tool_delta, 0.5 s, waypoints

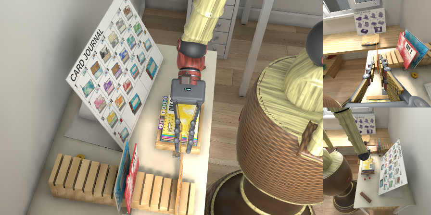R 102 957 664, -7 51 -86, -99 9 13, 13. Camera 1876, 3 77 64, 100 -5 0

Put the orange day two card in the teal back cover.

R500500530500500500499
